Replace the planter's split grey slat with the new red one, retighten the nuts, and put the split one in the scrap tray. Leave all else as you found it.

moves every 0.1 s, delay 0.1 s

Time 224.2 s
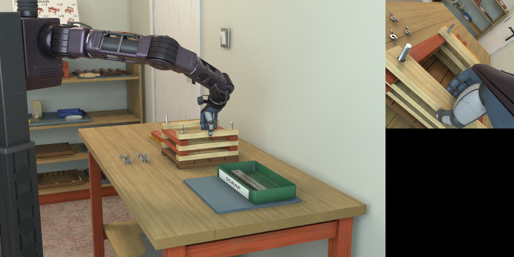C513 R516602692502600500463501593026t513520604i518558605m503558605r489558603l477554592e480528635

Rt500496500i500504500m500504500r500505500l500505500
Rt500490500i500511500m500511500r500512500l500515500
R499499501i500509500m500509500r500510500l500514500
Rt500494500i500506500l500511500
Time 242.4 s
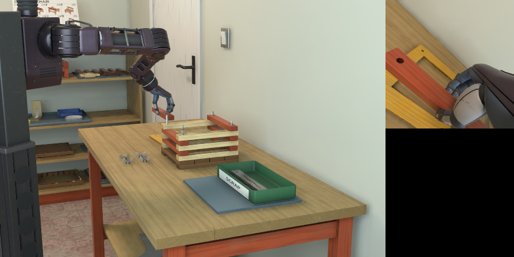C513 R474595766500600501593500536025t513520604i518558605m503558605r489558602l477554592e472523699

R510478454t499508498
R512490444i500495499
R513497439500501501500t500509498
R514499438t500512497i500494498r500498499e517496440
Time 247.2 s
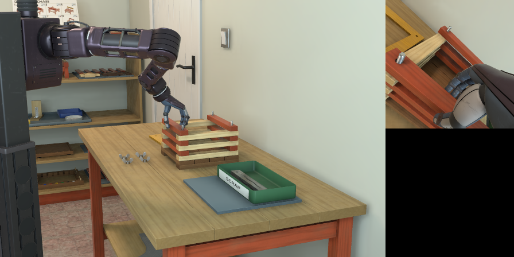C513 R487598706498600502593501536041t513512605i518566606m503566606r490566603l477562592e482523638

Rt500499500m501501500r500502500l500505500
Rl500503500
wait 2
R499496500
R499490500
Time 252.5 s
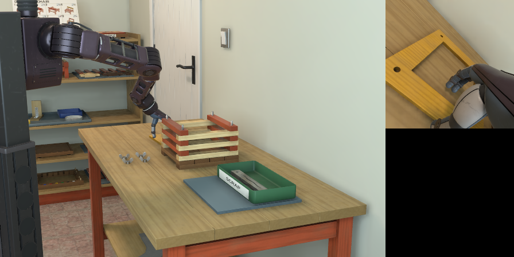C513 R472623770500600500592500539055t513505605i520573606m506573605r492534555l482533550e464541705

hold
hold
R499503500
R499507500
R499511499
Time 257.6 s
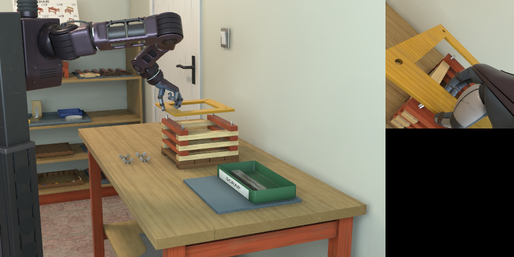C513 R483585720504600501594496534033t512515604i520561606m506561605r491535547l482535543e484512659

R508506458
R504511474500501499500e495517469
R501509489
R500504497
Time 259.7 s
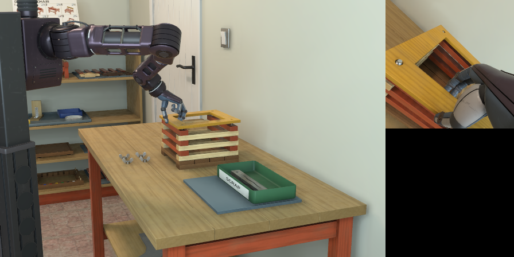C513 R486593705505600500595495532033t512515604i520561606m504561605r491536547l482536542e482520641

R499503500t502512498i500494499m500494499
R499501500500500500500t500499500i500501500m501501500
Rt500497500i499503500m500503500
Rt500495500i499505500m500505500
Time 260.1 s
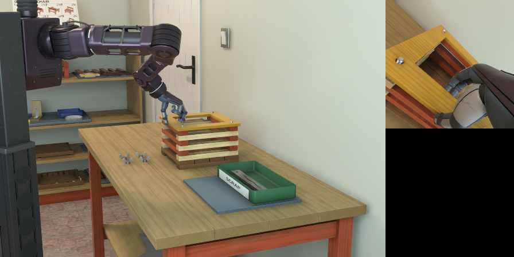C513 R486594705504600500595496532037t512513605i520563606m505563606r491536547l482536542e483520641

Rt500487499i500514499m500515499r500500501l500498502
Rt500489500i500511500m500512500r500498505l501498505
Rt500494500i500506500m500506500r500499504l501498506
Rt500501500r500498506
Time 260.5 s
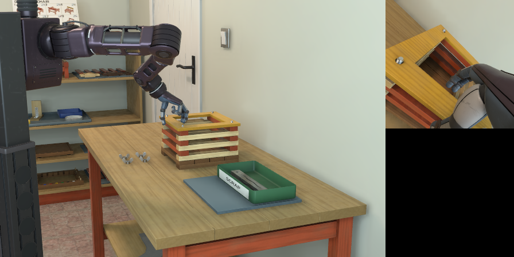C513 R486594705504600500595496532060t512502604i520575605m505576605r491535549l482534545e483520641

Rm500498500l500500502
Rr500499504l500500501
Rr500500502l500500501
Rr500500502
Rr500500501l500500501
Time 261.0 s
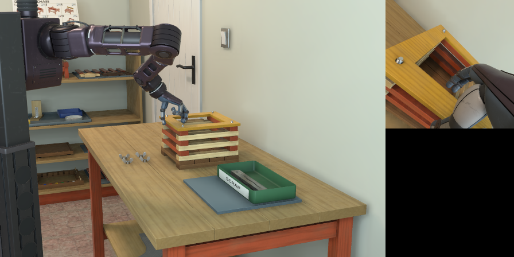C513 R486594705504600500595496532057t512505604i520574606m505574605r492534555l482533549e483520641

hold
hold
R499500501
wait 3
R499494501
R499489501
R499485500
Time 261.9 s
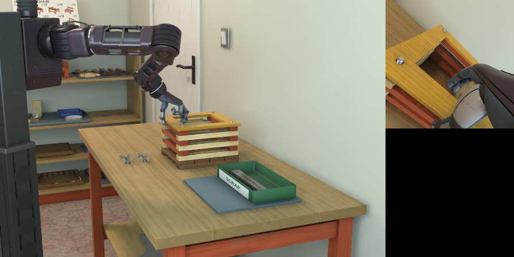C513 R486594705504600500595496532057t512505604i520574606m505574605r492534556l482533550e483520641

R498486499
R499490500
hold
R499499501
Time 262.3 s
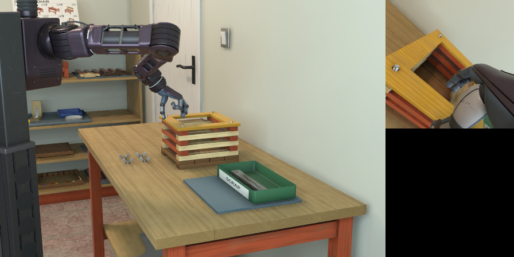C513 R486589705504600500595496532057t512505604i520574606m505574605r492534556l482533550e482518639

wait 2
Rm500499500
Rt500497500i498504500m499489497
Rt500491501i496510500m499471483
Rt500487500i494513499m500466468
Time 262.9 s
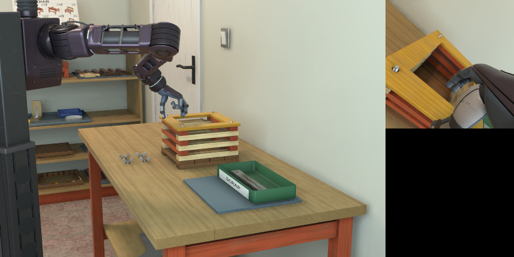C513 R486589705504600500595496532056t512504604i519574606m505572605r492534556l482533550e482518639

Rt501488499i495511498m501474465
Rm501489476
Rt500496499
Rm500499495
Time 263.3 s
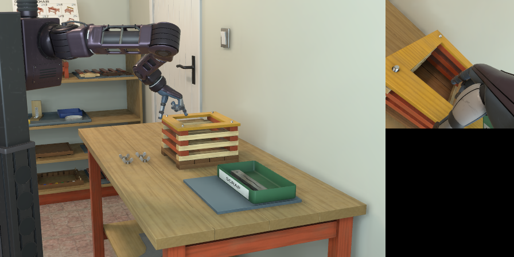C513 R486589705504600500595496532059t513491604i513588604m505537569r492534556l482533550e482518639

Rm500500496
R497496500500498500500t500511501i500489501m500500496
R493491499500494500500
R488489498500490500500t500513501i500487501m500500499
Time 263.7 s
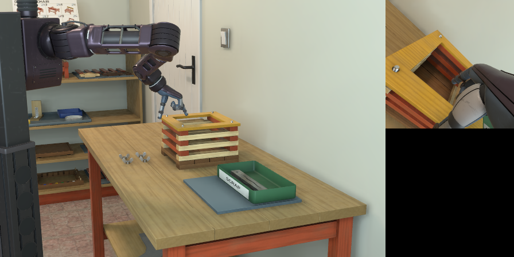C513 R486589705504600500595496532058t513491604i513587605m505536563r492534556l482533550e482518639

R484493497499486501500t500511500i500488500
R481498497499483501500t500512500i500487500
R481500497500482500500t500512500i500488500e494509481
R481500497500483500500t500511500i500488500e494509481
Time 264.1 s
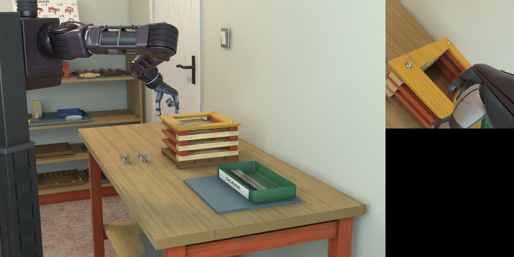C513 R481586705504600500588497548034t513507605i513570605m505536562r492534556l482533550e480519633

R481500498500483500500t500509500i500488500
R481500498500483501500t500508500i500490500
R482500498499483501500t500510500i500495500
R486500498499486501500t500503499i500495499
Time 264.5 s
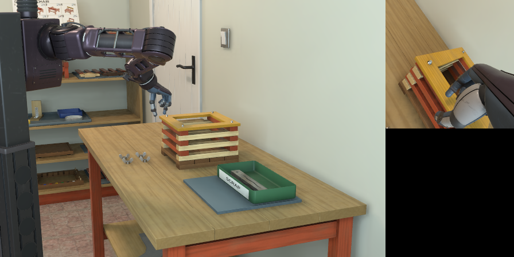C513 R474586704503600501575497567015t513518605i513556605m505536562r492534556l482533550e478522627

R492500499t501516495i502482494m500500498r500500498l501500499
Rt500503499i500496499m500501500r500501500l501500500
Rt501515495i502487495m500500498r500500498l501500499
Rt499496502i498510503m500500501r500500501l500500501
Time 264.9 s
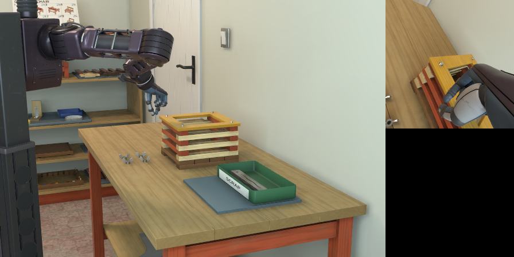C513 R470586703503600500566498575000t513530602i514543602m505537561r492534555l482533549e477522624

Rt500502500i500499500m500499500r500500499l500499500
R499500500t499493503i498509503m500500501r500500501l500500501e499500499
Rm500500501e499497500
R499501501e500493502
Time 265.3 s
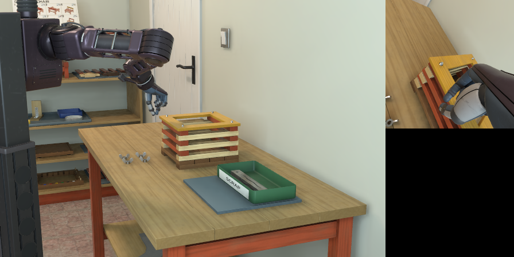C513 R470586703502600500566498575000t513530603i514546604m505536562r492534555l482533550e477522624

Re502489504
Re502487506
Ri500501500e503484507
Re503482508
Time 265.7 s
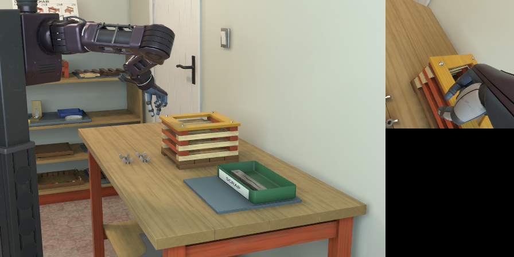C513 R470586703502600500566498575006t512526605i513552605m505537563r492534555l482533550e478519626

R499500500e503482509
Re503484510
Re503485509
Re503487507
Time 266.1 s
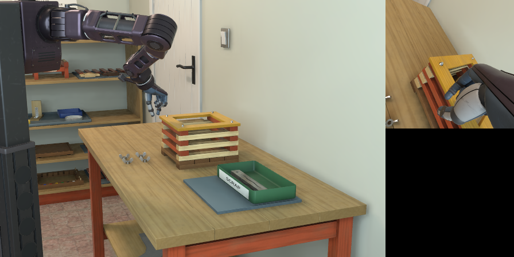C513 R470586703502600500566498575006t512526605i513552605m505537563r492534555l482533550e479512630

R499499500e502489506
Re501493504
hold
hold
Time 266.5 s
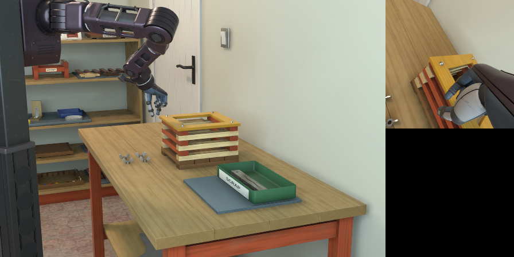C513 R470586703502600500566498575006t512526605i513552605m505537563r492534555l482533550e480508633

hold
hold
R492499500500493500500
R486499498500487500500
R481499497500483500500e494503486
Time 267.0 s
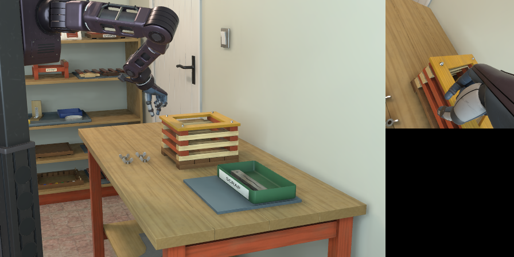C513 R470586703502600500564498577006t512526605i513552605m505537563r492534555l482533550e480508632

R482501497500483500500e495503486
R483508497500484501500e496505493
R484516498500486501500
R485520498499487501500
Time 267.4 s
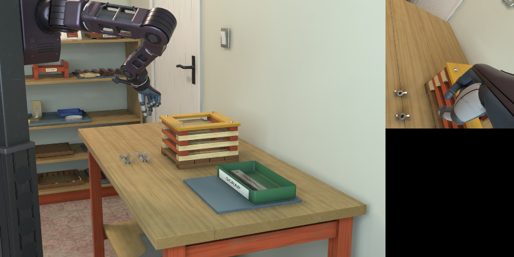C513 R463587702502600501546498589006t512526605i513552605m505537563r492534555l482533550e478509629

R485523498499486500500
R483533498500484500500e501516509
R480545497500481501500
R478552497500480501500
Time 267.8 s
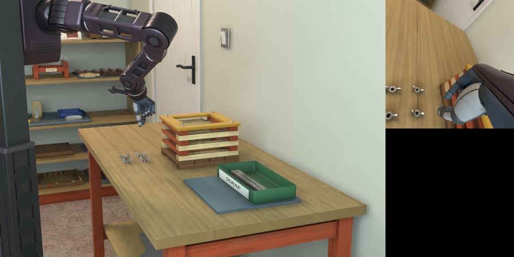C513 R457597701502600500528499596006t512526605i513552605m505537563r492534555l482533550e479513632

R478552497500480501500
R482546498500484500500
R487537498499488500500
R493522499
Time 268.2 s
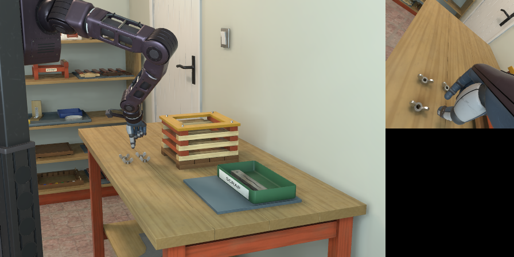C513 R449616700500600501503499600006t512526605i513552605m505537563r492534555l482533550e478525639

R497509500500498500500
hold
hold
hold
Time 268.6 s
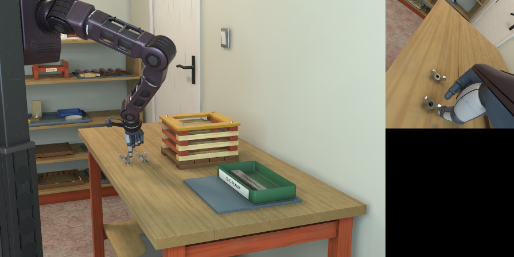C513 R448622699500600500497500600006t512526605i513552605m505537563r492534555l482533550e477529641

R499503500
R500506500
R500509500
R500510501t500502500i500499500
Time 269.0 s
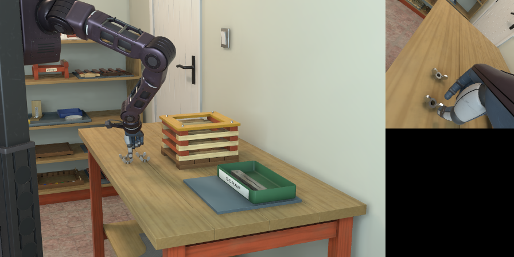C513 R448624699500600500497500600006t512526605i513552605m505537563r492534555l482533550e477529641

R499510501t501506499i501496499m500500499r500500499l500500499
R499508500t500503500i500498500r500500501l500499500
R499505500t500505499i500496499r500500499
Rt500499500i499501500r500500501
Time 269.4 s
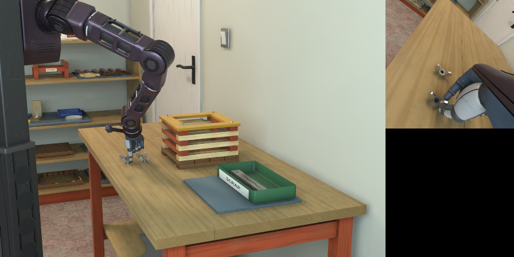C513 R448627699500600500497500600001t513530604i513550605m505537562r492534555l482533550e476532642

Rt500499500i500500501m500500501
Rt500503501i500498501
Rt500504500l500501500
Rt500505500i501494500
Rt500505499i501494499
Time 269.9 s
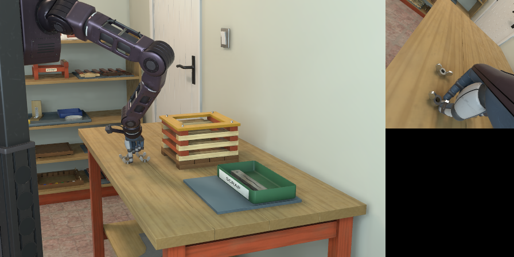C513 R448628699500600500497500600000t513532605i513548606m505537563r492534556l482532550e476533642

Rt501505498i501495498m500500499r500500499
Rt501507497i501494497m500500497r500500497l500500498
Rt501508498i501494498l501500498
Ri501493498m500500497
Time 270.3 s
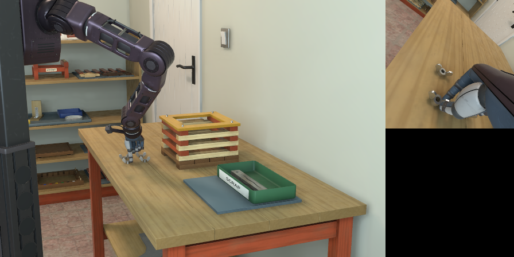C513 R448628699500600500497500600000t513533604i514546606m505537562r492534555l482533550e476533642

Rm500500497r500500498l501500498
Rr500500498
R499498501
R499493501m500500498r500501498l500500498
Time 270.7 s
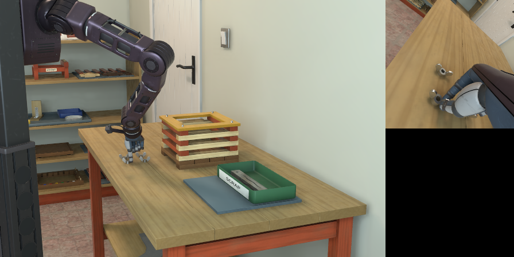C513 R448628699500600500497500600000t513534605i514546606m505537558r492534552l482533547e476533642

R499488500e504490500
R500485500
R499485500
R499490500
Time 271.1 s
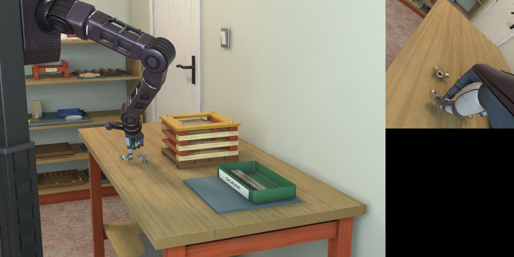C513 R448624699500600500497500600000t513534605i514546606m505537556r492534550l482533545e477530642

R499495500
hold
hold
R505487500500498500500
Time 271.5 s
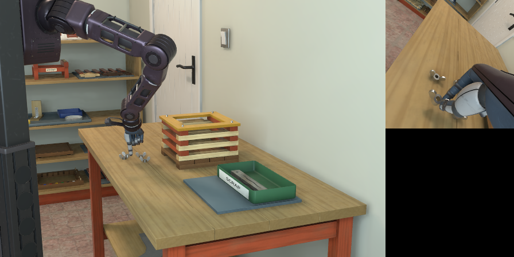C513 R448621699500600500497500600000t513534605i514546606m505537556r492535550l482533545e478528641

R512473498500496500500
R523461494500492501500
R529457492500489501500
R525464494501490501500e501464480
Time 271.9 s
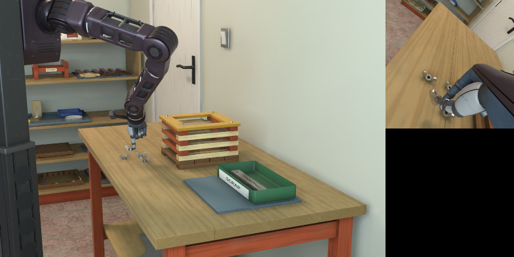C513 R452613698500600500492500600000t513534605i514546606m505537556r492535550l482533545e479520637

R515476497501494501500e499478486
R509485498500496500500e499487493
R509487498499496500500e500487496
R509488498499496500500e499488493
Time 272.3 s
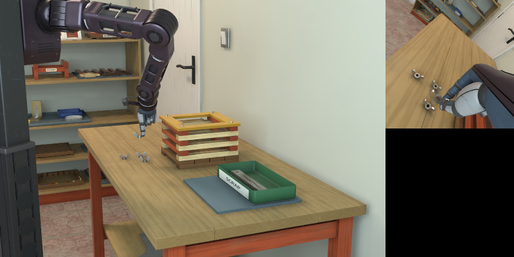C513 R460602696499600501482499598000t513534605i514546606m505537556r492535550l482533545e479509631

R510488498500497500500e498490491
R510488498500497500500e496493488
R511486498500496500500e494496486
R512484498500495500500e493497483
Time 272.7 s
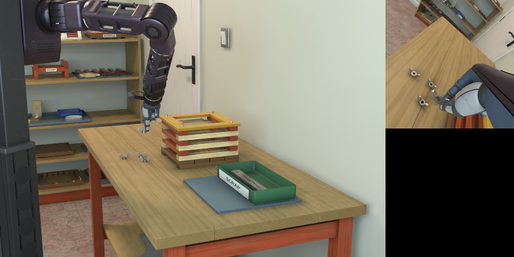C513 R464598695499600501478499598000t513534605i514546606m505537556r492535550l482533545e478505628

R513482497501494500500e492499482
R514480497501493501500
R514480497500493501500
R524483494500490501500
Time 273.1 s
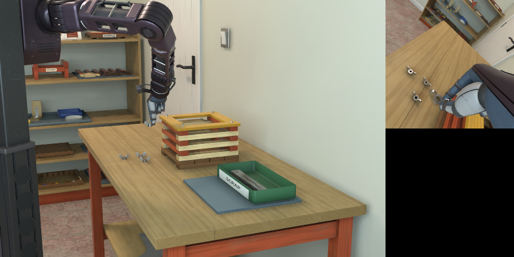C513 R469591693498600501471498596000t513534605i514546606m505537556r492535550l482533545e475505621

R538488490500485501500
R549492487501481501500
R552495488502480502500
R545498490502483501500
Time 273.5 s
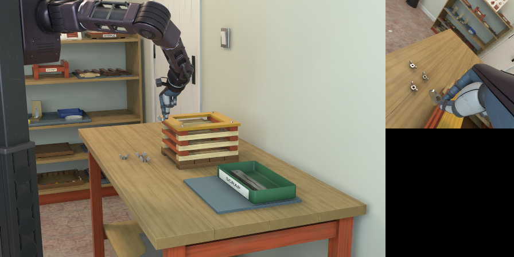C513 R483586689497600501455498589000t513534605i514546606m505537556r492535550l482533545e475504621

R533499494501487501500
R518499496500493500500
hold
R500499499500499499500
